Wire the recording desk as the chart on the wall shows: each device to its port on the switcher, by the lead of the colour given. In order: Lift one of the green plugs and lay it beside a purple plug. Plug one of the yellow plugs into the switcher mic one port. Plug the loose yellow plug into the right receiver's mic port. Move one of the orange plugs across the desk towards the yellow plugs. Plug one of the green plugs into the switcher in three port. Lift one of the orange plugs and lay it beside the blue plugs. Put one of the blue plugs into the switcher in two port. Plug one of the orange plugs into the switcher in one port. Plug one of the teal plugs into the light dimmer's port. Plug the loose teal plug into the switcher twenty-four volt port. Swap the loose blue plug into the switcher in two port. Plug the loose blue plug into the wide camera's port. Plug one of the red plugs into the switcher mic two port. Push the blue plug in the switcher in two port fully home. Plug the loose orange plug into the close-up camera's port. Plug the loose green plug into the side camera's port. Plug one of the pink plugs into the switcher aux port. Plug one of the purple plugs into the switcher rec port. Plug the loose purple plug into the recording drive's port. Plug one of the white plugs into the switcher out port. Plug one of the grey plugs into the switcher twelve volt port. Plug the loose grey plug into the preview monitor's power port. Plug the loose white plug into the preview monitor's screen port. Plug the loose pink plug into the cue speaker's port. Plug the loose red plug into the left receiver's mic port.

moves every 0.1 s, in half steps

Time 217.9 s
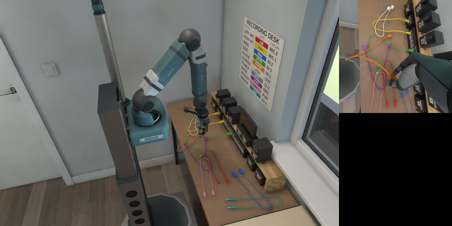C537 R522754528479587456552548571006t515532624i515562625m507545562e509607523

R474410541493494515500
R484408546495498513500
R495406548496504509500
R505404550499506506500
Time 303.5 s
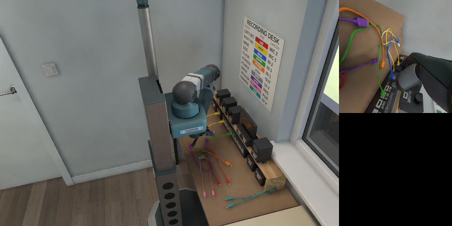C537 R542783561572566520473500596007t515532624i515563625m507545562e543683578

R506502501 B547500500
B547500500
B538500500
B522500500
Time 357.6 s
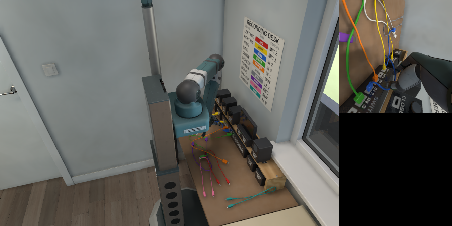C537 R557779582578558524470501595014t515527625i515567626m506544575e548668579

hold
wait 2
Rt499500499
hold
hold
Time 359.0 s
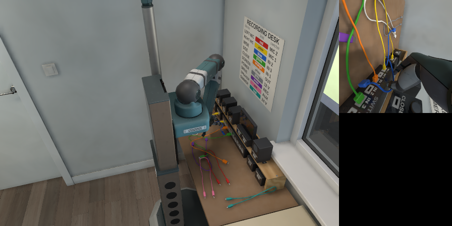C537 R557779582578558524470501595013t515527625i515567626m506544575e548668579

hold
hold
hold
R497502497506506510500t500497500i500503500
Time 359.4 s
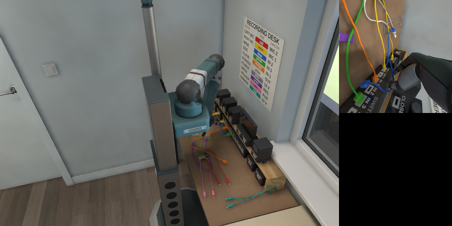C537 R557779582578558524470501595013t515527625i515567626m506544575e548668579

R493504494512512517500
R492506492517516523500
R490506491521518525500
R488506489520518527500
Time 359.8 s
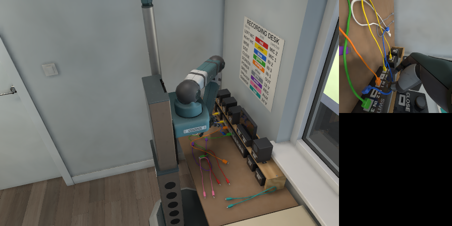C537 R555781580571567523482485597018t515524625i515569626m506544575e549670579

R488508489520518527500
R490508491520518527500
R490508491520518527500
R490508489520518527500
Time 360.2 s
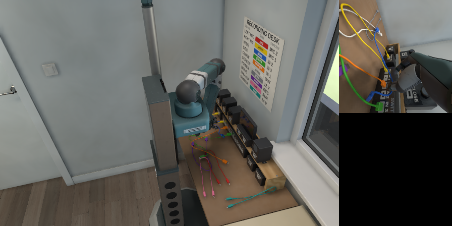C537 R552782578559576525499469595018t515524625i515569626m506544575e550674578

R490508489521516525500
R490508491521516525500
R490508491521516525500
R492508492517514523500
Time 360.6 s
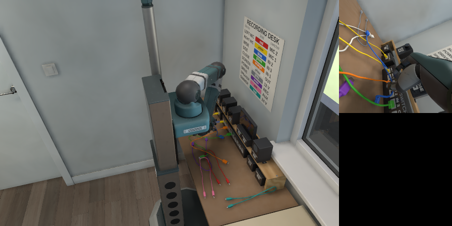C537 R549784576547583531518457588018t515524625i515569626m506544575e550680577

R494506492513510515500
R497502495506506508500
R499500498503502503500
hold
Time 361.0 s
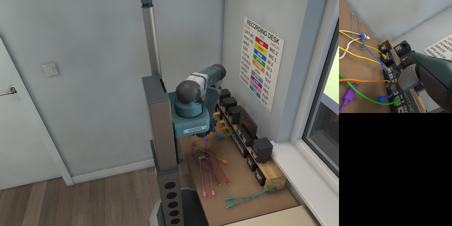C537 R548785576542584534525453584018t515524625i515569626m506544575e550682577

R500500500
hold
hold
hold
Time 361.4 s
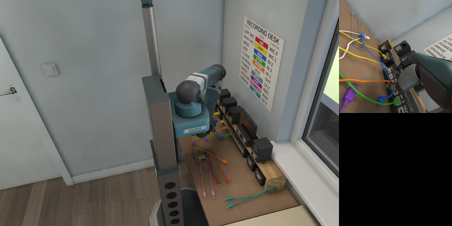C537 R548785576543584534525453584018t515524625i515569626m506544575e550682577

R485494505500494500500
R471488510500490500500
R464484512500486500500
R464486512500486500500
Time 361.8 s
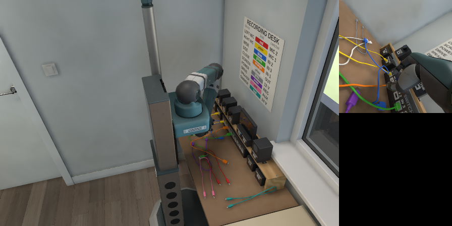C537 R544783577540584537520453586018t515524625i515569626m506544575e546681579

R466486513500486500500
R469488509500488500500
R480492506
hold
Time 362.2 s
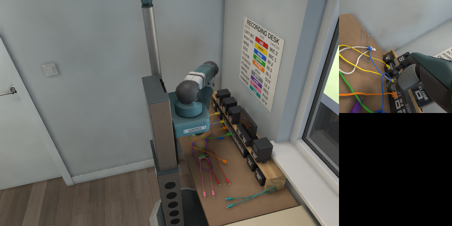C537 R538781579538584539513453587018t515524625i515569626m506544575e540679583

hold
hold
hold
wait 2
B495500500
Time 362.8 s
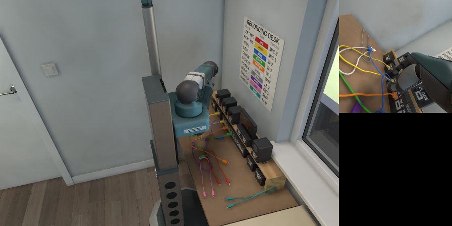C537 R537781579537584540513453587018t515524625i515569626m506544575e540679583

B483500500
R498500500500500500500 B469500500
R494498499 B460500500
B462500500
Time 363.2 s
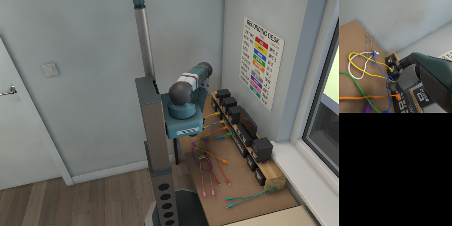C537 R526781577537584540513453587018t515524625i515569626m506544575e529679580

B475500500
hold
hold
hold
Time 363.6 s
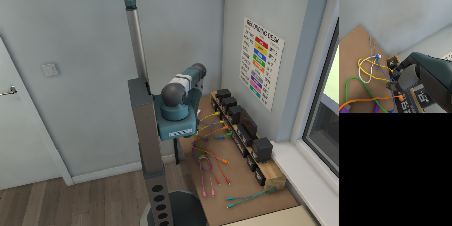C537 R521781576537584540513453587018t515524625i515569626m506544575e523679579

hold
hold
hold
hold
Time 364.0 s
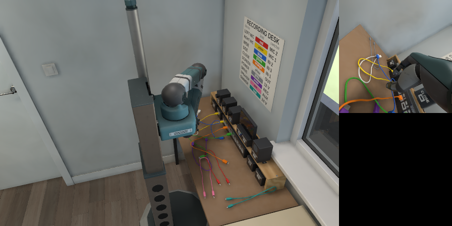C537 R520781576537584540513453587018t515524625i515569626m506544575e523679579

hold
R506500493489502502500t500504500i500496500
R515500489481504504500t500508499i500494499m500500499
R522498485472504504500t500504500i500497500
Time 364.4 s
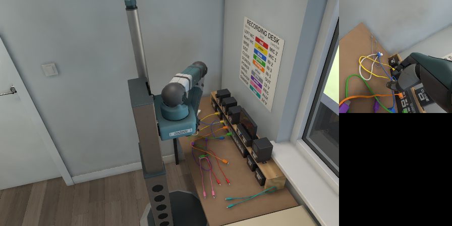C537 R522781574537587533515459590013t515527625i515566626m507544574e525675579

R524498483470504503500
R525498479468504505500
R524500477468504507500t500499500m500500501
R525500473468502507500
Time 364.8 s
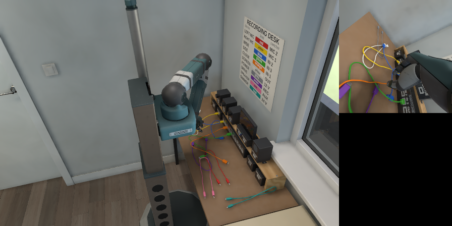C537 R527781570534593512518481596011t515529625i515566626m507544574e531662576

R524500469468502507500
R524500467468500507500
R523500462468500507500
R522500458468500507500
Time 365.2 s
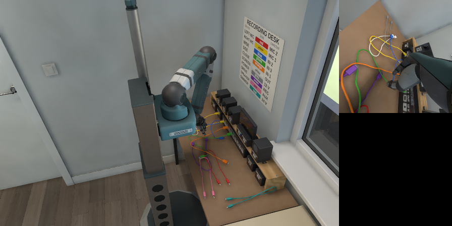C537 R531782562530595490519504598012t515528625i515566626m507544575e536650571

R523500454469498509500
R524502452469498511500
R524502448469498511500
R526502442468498515500
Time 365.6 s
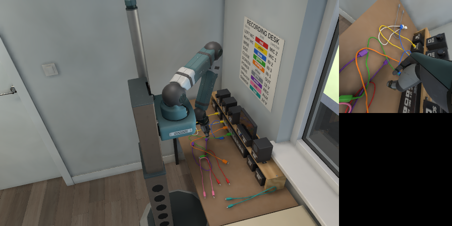C537 R535782551524592469516528595012t515528625i515566626m507544575e543642563

R527504437467498517500
R528504433471498520500
R527504430473498520500
R524502425477500521500
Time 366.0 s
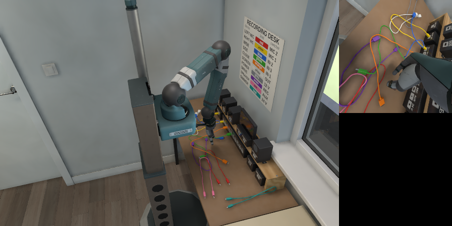C537 R540783537512586450510549587012t515528625i515566626m507544575e552638551

R519504418481500520500
R512504421489500514500
R502504431495500505500
R494502445499500498500
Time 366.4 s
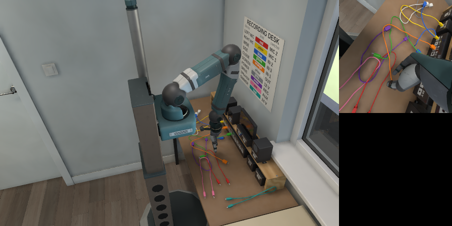C537 R542783521504581442504558582012t515528625i515566626m507544575e561638537

R493500461
R499500479
R500500492500502498500
hold
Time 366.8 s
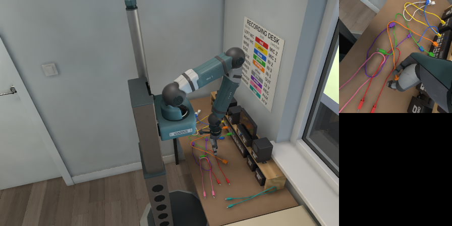C537 R541783516505581442506557582012t515528625i515566626m507544575e564639531

R500500500500500500500
hold
hold
B501500500
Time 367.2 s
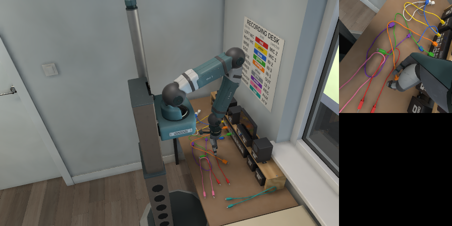C537 R541783516505581442506557582012t515528625i515566626m507544575e564639531

B510500500
B525500500
B537500500
B539500500
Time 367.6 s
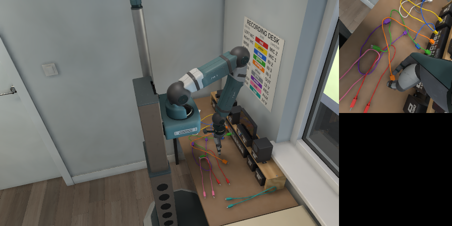C537 R550783517505581442506557582012t515528625i515566626m507544575e573639533

B531500500
B515500500
hold
hold
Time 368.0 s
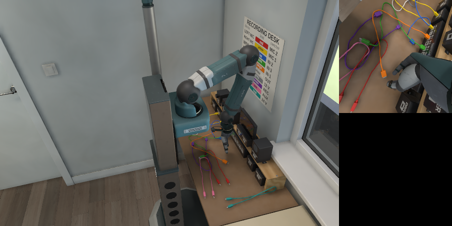C537 R558783519505581442506558582012t515528625i515566626m507544575e581639535

hold
hold
hold
hold
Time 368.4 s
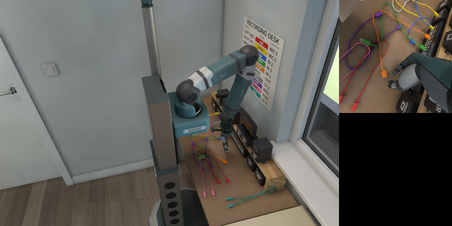C537 R558783519505581442506557582012t515528625i515566626m507544575e580639535

R484500488499500504500
R467500476496498507500
R449500463495498511500
R439500455494502515500
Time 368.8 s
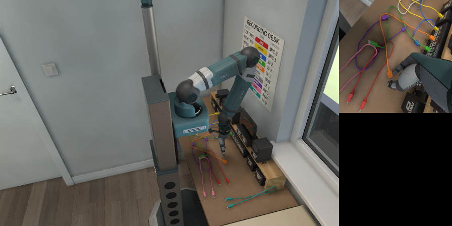C537 R551783515502580441502559580012t515528625i515566626m507544575e582641532

R439500447493506519500
R444500442495510521500
R458500443497516522500
R473500448499520522500
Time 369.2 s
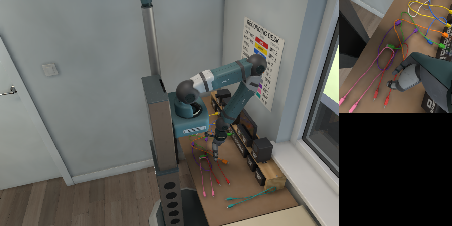C537 R539783503486578439499562579012t515528625i515566626m507544575e587645517

R484502453501522523500
R490500455503524521500
R496500456506524520500
R498500456508522520500
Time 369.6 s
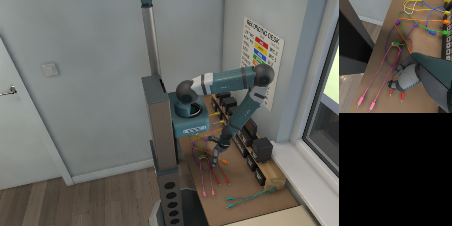C537 R536783492464576445503560580012t515528625i515566626m507544575e586645492

R502500455510520521500
R505500452511518521500
R507502442517518523500
R509502436521518523500
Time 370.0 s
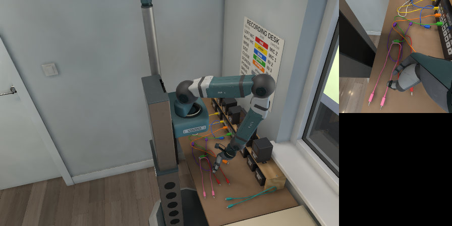C537 R535783484448574457506554584012t515528625i515566626m507544575e580645470

R513502437524514522500
R514502442525508518500
R519502447525502516500
R522502450525500514500
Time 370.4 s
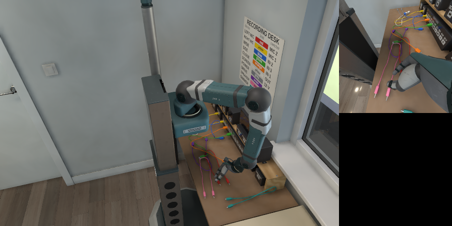C537 R538784469434571477506536593012t515528625i515566626m507544575e572650455

R530504452526496512500
R537506455526492510500
R548510462524486510500
R559512469522482509500
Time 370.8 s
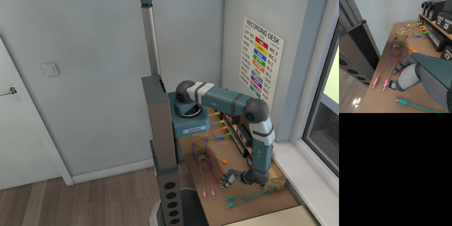C537 R545785460429569487499517598012t515528625i515566626m507544575e570660450

R571514478521480509500
R574518482519480508500
R563528486515482506500
R545536490512488503500
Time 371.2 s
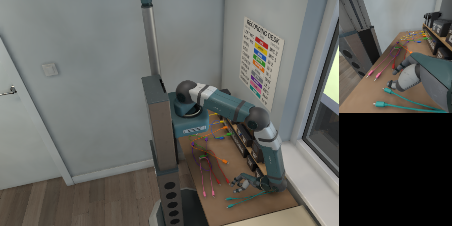C537 R559789455427567487485503599012t515528625i515566626m507544575e574675456

R524536495506494501500
R508530502
R501518502
hold
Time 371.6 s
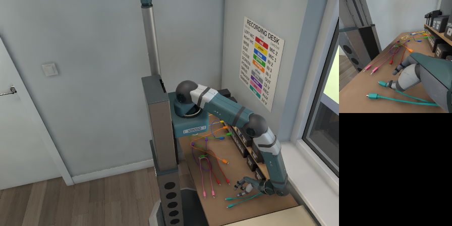C537 R562795454427567487482500598012t515528625i515566626m507544575e574684458

R500500500
R500500500500500500500
hold
hold
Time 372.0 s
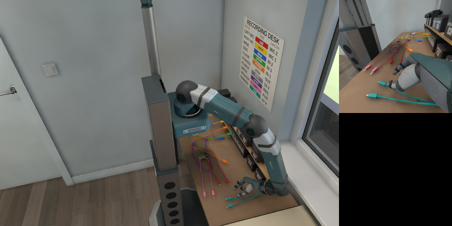C537 R562795454427567486482500598012t515528625i515566626m507544575e574684458

hold
R484508496500504500500t500504499i500496499m500500499
R471518491500508500500t500508498i500492498m500500497
R463522489500512500500t500503499i500497499m500500499
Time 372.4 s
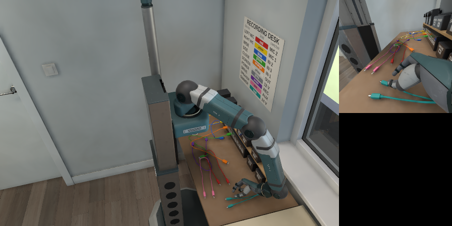C537 R558797453426567490486500599004t515533624i516561624m507544573e572685456

R465524490500512500500t500505499i500496499m500500499
R473522492500508500500t500497501i500503501m500500502
R481522495500506500500
R490520498
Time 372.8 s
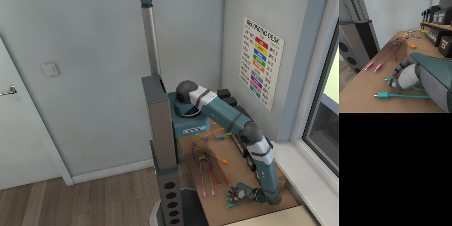C537 R553802452426567494492500600007t515531624i516563625m507544574e568689452

R498518500
R500510500
Rt499499500
Rt499505500i500496500
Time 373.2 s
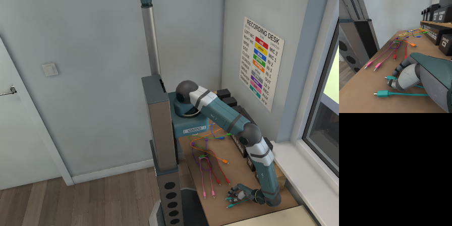C537 R553803452426567494492500600007t517531624i516563625m507544574e567692452

hold
Ri500495500
Rt498505500i500495500
Rt498505500i500495500
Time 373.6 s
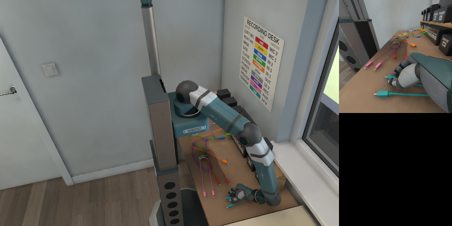C537 R553803452426567494492500600002t517535625i516560626m507544574e567692452

Rt499504498i500495498m500500499
Rt500511496i502489496m500500497
Rt501517493i503483492
Rt501518493i503483493m500500497
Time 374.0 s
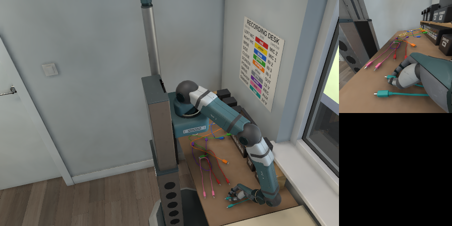C537 R553804452426567494492500600000t517536624i516558625m507544572e567692452

Rt500518493i503483493m500500497
Rm500500497
Rm500500497
hold
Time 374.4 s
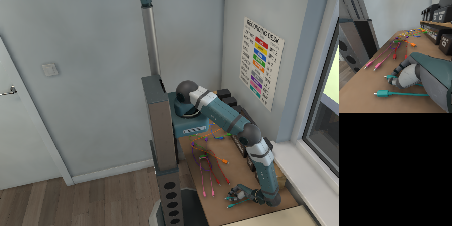C537 R553804452426567494492500600000t517537624i518558625m507544568e567692452

Rm500500497
hold
R500498500m500500497
R500474500
R500450500498500500500t501515495i501485495m500501498
